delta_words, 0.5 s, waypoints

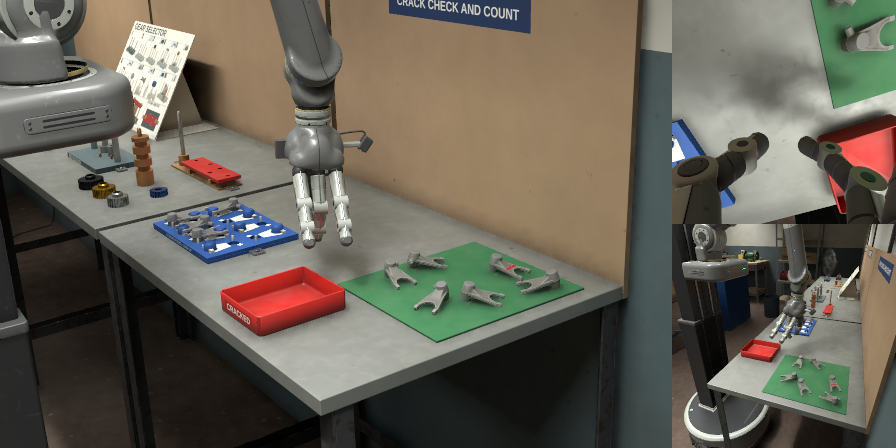R -68 568 1565, -5 100 -4, 19 -3 -98, 31, tips 0 -29 176, 30 125 157, 0 26 178, -30 125 157. Base. Camera 652, -2 34 94, 100 5 0

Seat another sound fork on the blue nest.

R right 158 down 2 near 107 cw 16 tipleft 3 close 1t500500500i500500500m500501500r500500500 B500500500
